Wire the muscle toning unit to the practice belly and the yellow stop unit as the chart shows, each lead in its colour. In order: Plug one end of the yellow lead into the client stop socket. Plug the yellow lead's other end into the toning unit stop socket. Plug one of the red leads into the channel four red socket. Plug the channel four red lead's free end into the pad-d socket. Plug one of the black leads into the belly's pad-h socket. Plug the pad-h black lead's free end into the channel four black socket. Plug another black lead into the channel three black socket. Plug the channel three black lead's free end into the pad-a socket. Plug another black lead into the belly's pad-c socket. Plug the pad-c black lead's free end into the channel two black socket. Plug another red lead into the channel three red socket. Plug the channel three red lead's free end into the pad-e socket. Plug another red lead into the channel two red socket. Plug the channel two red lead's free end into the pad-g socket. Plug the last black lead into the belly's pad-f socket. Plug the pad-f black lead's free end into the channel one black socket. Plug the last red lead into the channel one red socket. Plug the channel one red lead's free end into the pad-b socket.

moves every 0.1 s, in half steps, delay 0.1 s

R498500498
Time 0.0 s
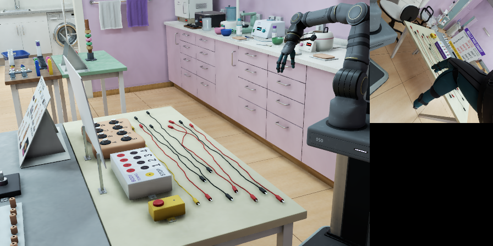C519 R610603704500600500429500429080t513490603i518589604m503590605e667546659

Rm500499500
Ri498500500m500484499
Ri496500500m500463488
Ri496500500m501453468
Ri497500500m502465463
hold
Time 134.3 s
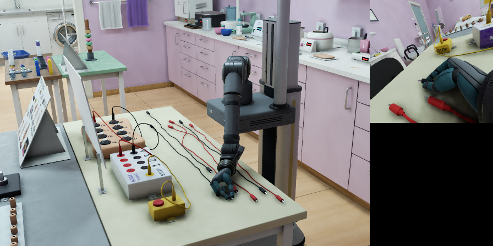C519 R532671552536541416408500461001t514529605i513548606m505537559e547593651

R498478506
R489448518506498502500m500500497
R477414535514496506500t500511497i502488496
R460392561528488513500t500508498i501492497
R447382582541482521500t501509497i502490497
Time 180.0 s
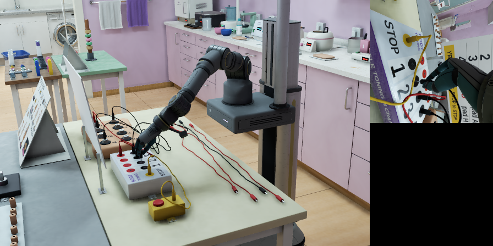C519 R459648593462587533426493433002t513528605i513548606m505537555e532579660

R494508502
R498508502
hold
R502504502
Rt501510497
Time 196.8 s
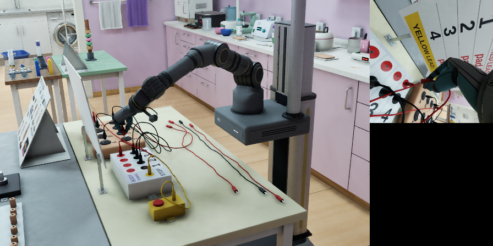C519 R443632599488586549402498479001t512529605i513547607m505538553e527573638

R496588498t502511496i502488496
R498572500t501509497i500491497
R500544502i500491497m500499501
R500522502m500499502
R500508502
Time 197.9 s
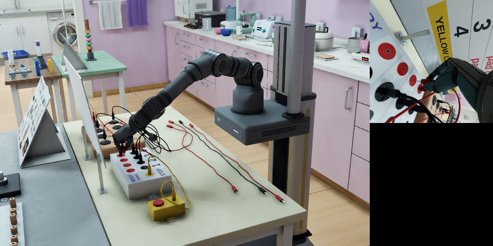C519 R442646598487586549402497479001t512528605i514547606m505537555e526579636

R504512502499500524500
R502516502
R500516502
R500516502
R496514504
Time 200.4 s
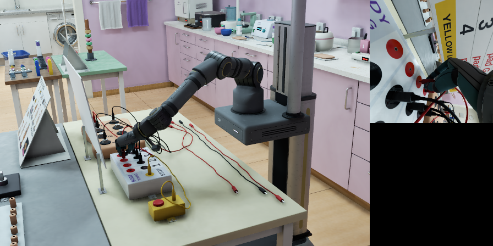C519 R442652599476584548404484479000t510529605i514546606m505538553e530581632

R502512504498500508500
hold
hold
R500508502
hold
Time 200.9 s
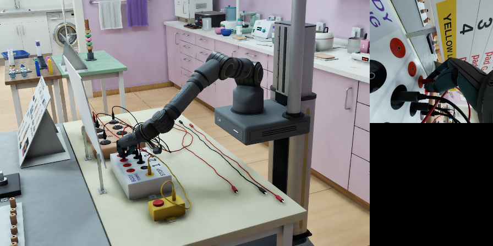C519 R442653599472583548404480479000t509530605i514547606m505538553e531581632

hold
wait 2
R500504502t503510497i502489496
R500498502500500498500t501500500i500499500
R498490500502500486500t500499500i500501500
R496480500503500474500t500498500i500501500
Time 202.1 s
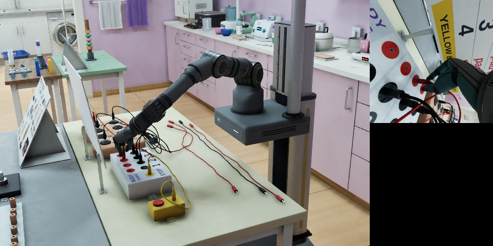C519 R442647599488586549402499478007t510525605i513553607m505537555e525580636

Rt502502500i500499499m500500505
hold
Ri501496500m500500504
Rt501501500
hold
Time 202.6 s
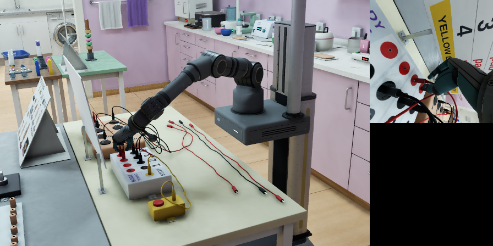C519 R442647599489586549402500478006t513526604i513553605m506537562e525580636

Ri500499500m500500501
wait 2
Rt500504500i500495500
hold
Rt500504500i501494500
Rt500504500i501494500
Rt500504500i501494499
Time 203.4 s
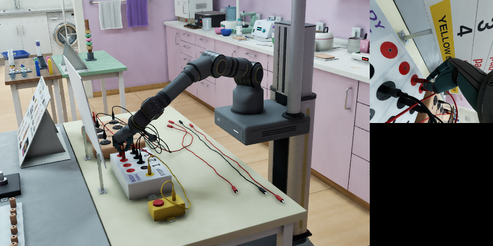C519 R442647599489586549402500478000t513530604i514547606m506537562e525580636

Rt500501500i500497499
Rt501505498i501494497m500500499
Rt501511496i502488496m500500497
Rt501513496i502487495
R500500502m500500497
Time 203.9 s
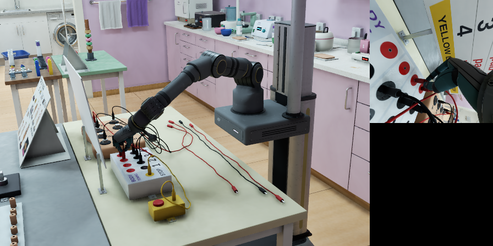C519 R442647599489586549402500478000t513531604i514545606m506537560e525580636

R500504502m500500497
R500508502500500502500
R500512502500500504500m500500497
R502516502500500506500
R502522502500500506500
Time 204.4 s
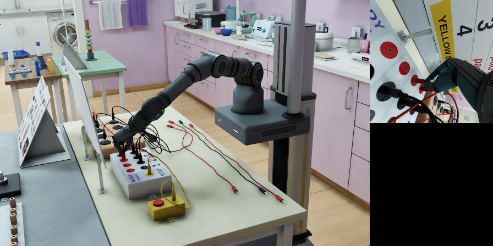C519 R442647599487586549402498478000t511531604i514545606m506537556e526580636

R502526502498500506500m500500498
R502528504
R502528504
R502520504m500501498
R502516504t503507498i501491497m500501499
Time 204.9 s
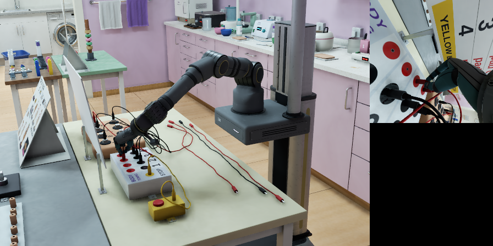C519 R442649598484586548403494478000t510531604i514545606m506538553e527580635

R500512504m500500501
hold
hold
Rm500500502
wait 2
R500506502t503506498i501493497m500500501
R500500502500500500500t502500499i500499499m500499503
R500498502t502494500i499507500m500499506
R500496500t502493501i499509500m500500505
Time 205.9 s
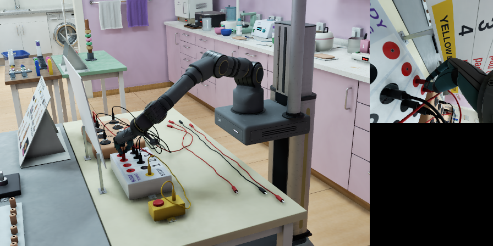C519 R442649598484586548403494478000t511530604i514546606m506537558e527580635

R500486498t502493501i499509500m500499503
R502470492t501496500m500500501
R506442486i500502500
R513416480
R531398485
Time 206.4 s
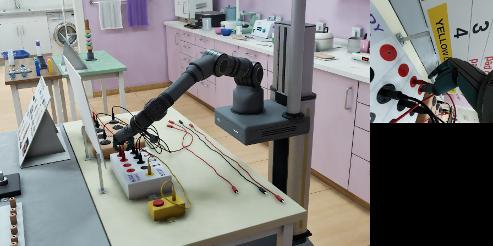C519 R443643597484586548403494478010t513523604i513556605m506536562e528577636

R548396494
R574420513
R587450527
R579478531
R559492526
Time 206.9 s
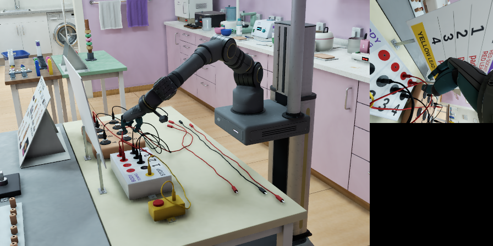C519 R455627597483586548403494478010t513523604i513555605m506536562e538561640

R533498515
hold
hold
hold
hold
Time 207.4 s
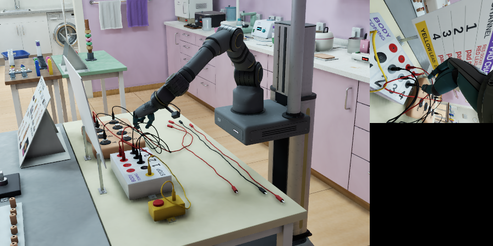C519 R461626600484586548403494478010t513523604i513555605m506536562e541558641

hold
B499501500
B493507500
B482517500
B472528499
B467532499
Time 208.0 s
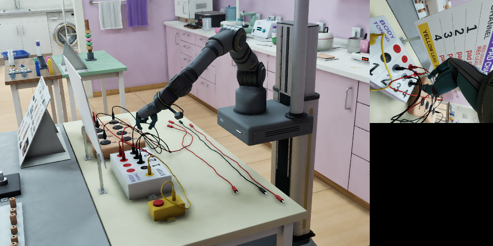C519 R468626597484586548403494478010t513523604i513555605m506536562e549558638

B470530500
B479520500
hold
hold
hold
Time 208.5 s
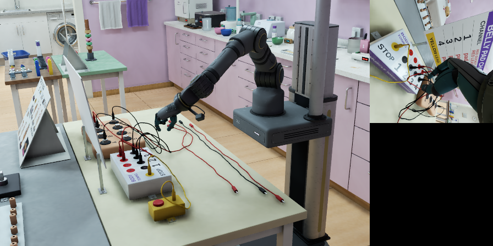C519 R480626592484586548403494478010t513523604i513555605m506536562e560558634

hold
hold
R500500502
hold
hold
hold
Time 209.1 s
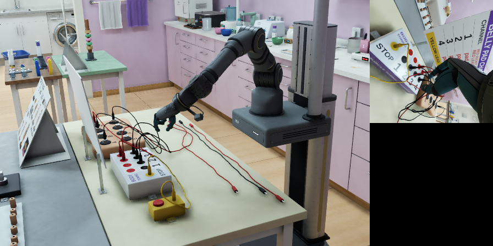C519 R479626592484586548403494478010t513523604i513555605m506536562e560558634

R495504516498498496500
R491512534496498492500
R481522573491494478500
R478528611485490465500
R477530645483484461500
R482530663483478467500
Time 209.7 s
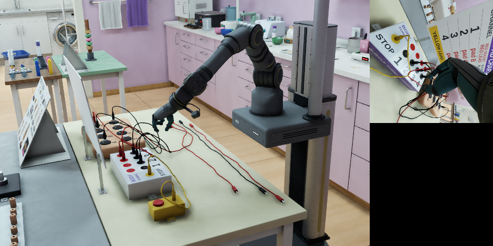C519 R477630604494590544403506475010t513523604i513555605m506536562e557552644

R488530670487474478500
R494530672491472486500
R500528672496470494500
R506528672502466502500
R510528672506466512500
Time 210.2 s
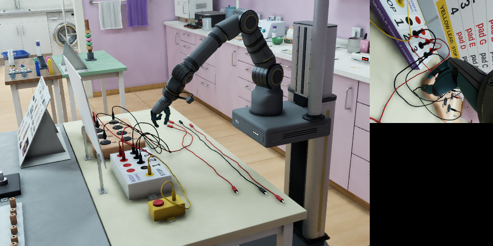C519 R475637638498593537412516456010t513523604i513555605m506536562e558543663

R514528673509466518500
R516530671511468522500
R520530671513468524500
R522534669513472524500
R526536667513476524500
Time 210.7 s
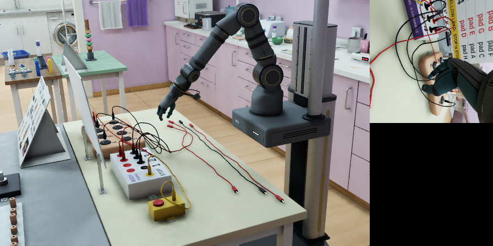C519 R477643674476589540423508437010t513523604i513555605m506536562e560541676

R528544665515480527500
R530548661515482527500
R527560649515486527500
R523566631513490522500
R513562595
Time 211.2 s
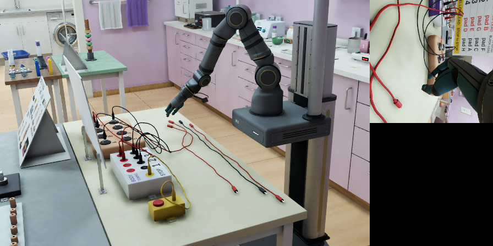C519 R482652707455578543432501427010t513523604i513555605m506536562e550547686

R504552560
R497530528
R498516510
hold
hold
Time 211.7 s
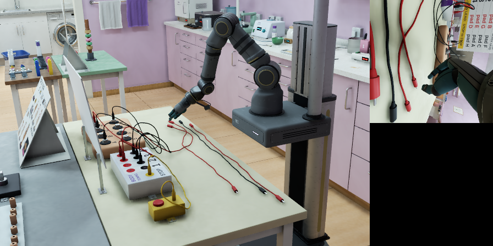C519 R483660717451575545433500426010t513523604i513555605m506536562e543553691

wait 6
R500500498
hold
hold
hold
R496500504504500504500
R492504506508502508500
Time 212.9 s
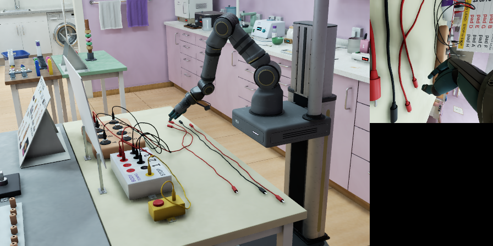C519 R483660717451575545433500426010t513523604i513555605m506536562e543553691

R488516510515502517500
R486530511519502521500
R488544512521502521500
R492552510517502517500
R496546504
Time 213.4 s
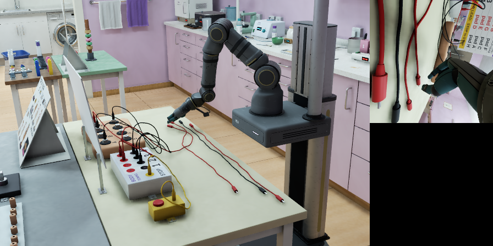C519 R480666719443562554432500427010t513523604i513555605m506536562e535561692

R498536500
R498520500
hold
R500502500
R500502500500500500500t500501500
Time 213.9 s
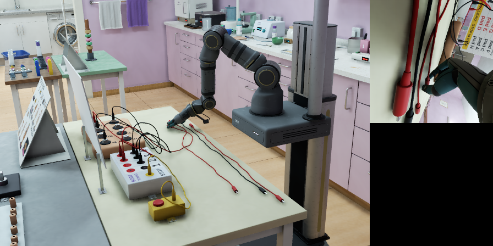C519 R480671719442560555431500427010t512523604i513555605m506536562e532565692

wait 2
Ri500499500
Rt501505500i501494500
hold
Ri501493500
Rt500504500i501492499
Rt500504500i501492499
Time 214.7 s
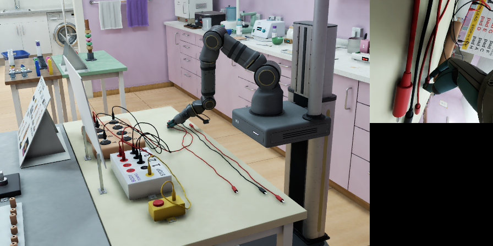C519 R479670719441559555432500427003t513528604i513552606m506536562e532565693

Rt500504500i501491499
Rt500502499i501493498
Rt501507497i502489496m500500499
Rt502512496i503485494m500500497
Rt502512496
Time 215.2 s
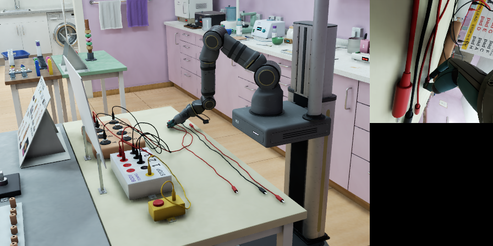C519 R479670719441559555432500427001t513529604i513549606m506536561e532565693

Rt501512496m500500497
Rm500500497
R500494500i502485494
R500478500m500500497
R492450492498504498500
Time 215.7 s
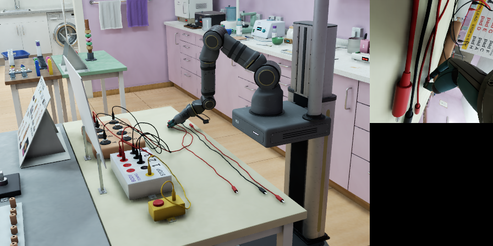C519 R479670719442560555431500427001t512529604i513548606m506537557e533564692

R483422481496512494500t501508498i501490497m500500497
R471404471490522490500t501505499i501494498
R465402465487532486500t501506498m500501499
R462410457481540483500t501507498m500501501
R458418452477544483500
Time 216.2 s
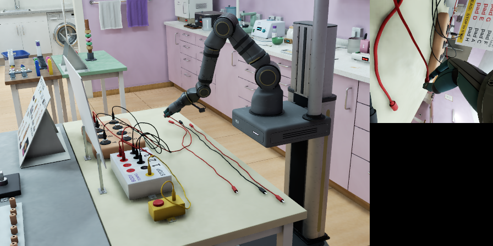C519 R475653714455567559421501439002t513528604i513548606m506537554e545549683

R454422446471546483500
R450424440467544483500
R444426432461542483500
R439430426455538482500
R433432418451532480500
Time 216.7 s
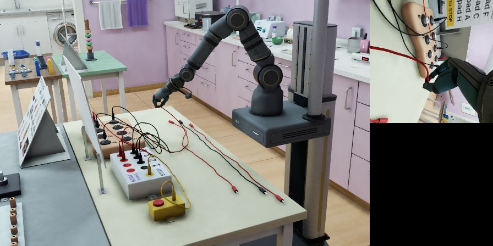C519 R465638702482584550406500466002t513528604i513548606m506538555e554544675

R429436411445526478500
R425442405439516476500t501508498i501492498
R423448401431506476500t501510497i501491497m500500499
R423458403423498475500t502511497i502490497e435544538
R425466405417492477500t502512496i502488496m500500498
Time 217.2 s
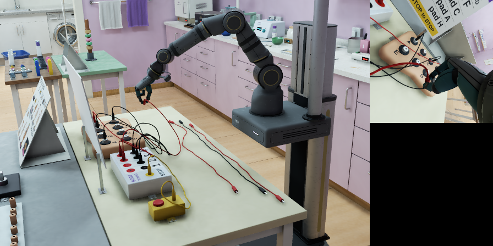C519 R451626681502599511403505476001t513529604i513548606m506538554e546548676

R429480409413490477500t502513496i502487496
R433490416409490479500i502486495
R441504428413488481500
R448516442422486485500
R461536459442488490500i502487495
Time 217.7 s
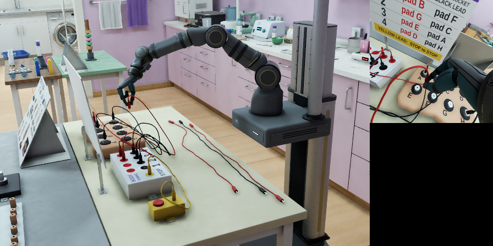C519 R439624663518589458406504467001t513529604i513548606m506538553e532562684

R477556473464492495500
R489576486
R494590494t501511496i502489496
R498588500t500507498i501493498
R500574502i501494498m500500501
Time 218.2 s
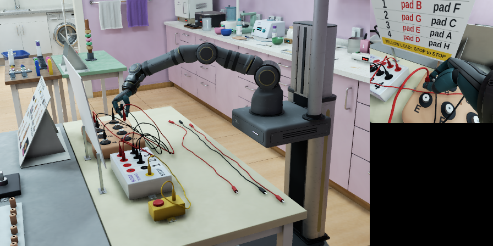C519 R435638658524578442407500462002t513529604i513548606m506538553e523582689

R500548502
R500524500t501507498m500500502
hold
hold
hold
hold
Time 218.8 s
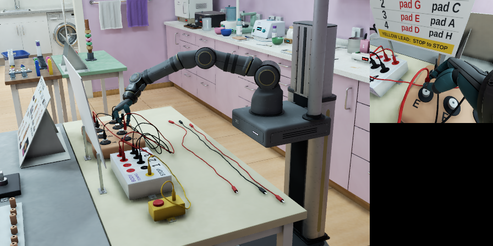C519 R435644658523578442407500462002t513529604i513549606m506538555e522585689

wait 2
R502506500502500502500
R502512500506500504500
R502516500
R502514500t500506498i501492497
R500512498
R500510498
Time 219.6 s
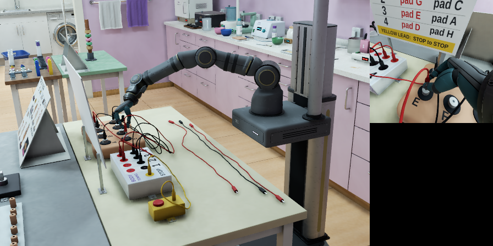C519 R436647658522580444407499462002t512528604i513548606m506538555e522584689

R498510500
R500510500
hold
hold
Rt501508498i501492498
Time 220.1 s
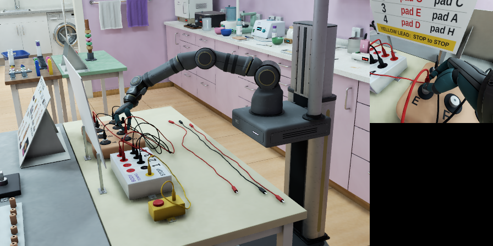C519 R436648658522580444407499462002t512528604i513548605m506538555e522585689

Rt501510497i502490497m500500499
Rt501511497i502489496
Rt501512497i502488496m500500498
Rt501513496i502487495
Rt501514496
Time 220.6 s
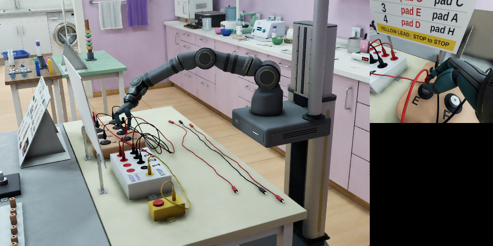C519 R436648658522580444407499462002t513528605i514547606m506538553e522585689

Ri502486495
hold
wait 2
R500506500t502521492i504479490
R498510500t504529487i506472485
R500514500i506472484
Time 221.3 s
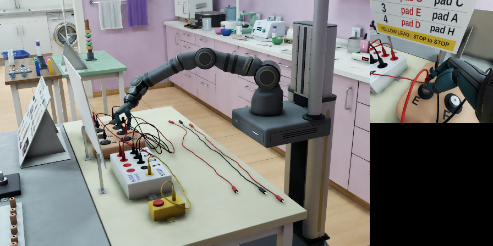C519 R436649658522580444407499462001t513528605i514546606m506538553e521586689

R500514500
R500512500t503529486
hold
R500510500
R502510500
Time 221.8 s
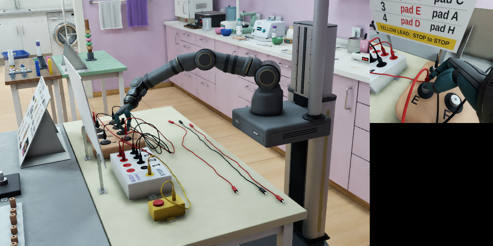C519 R435650658522580444407498462001t513529605i514546606m506538553e521587689

R502514500
R502518500
R502522500
R502526500
R502528500
R502524500
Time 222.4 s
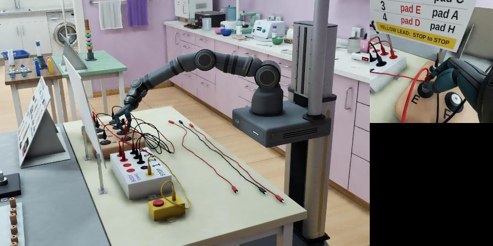C519 R435651658521580444407498462000t514529604i514547606m506538553e521588689

hold
R502518500
R502512500
R502506500
hold
R502506500
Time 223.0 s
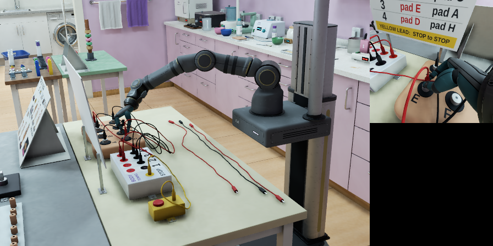C519 R435651658521580444407498462000t514530604i514547606m506538553e521588689

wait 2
R500504500t502525488i505474486
R500500500t500513495i502486494m499499504
Rt499499499i500502498m500498505
R500498502500500500500t499494500i499507499m500499505
R500484504t499494500i499508499m500500503
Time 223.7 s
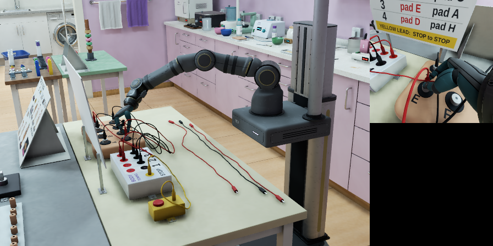C519 R435651658522580444407499462002t513528604i513549605m506536557e521587689

R502464502502500500500t499494500i499507500
R515442483512502496500t500498501i500505501m500500502
R532428455524504491500i500503501
R561430418541506485500t500501500i500500501m500500502
R586442393553508482500i500498500m500500502
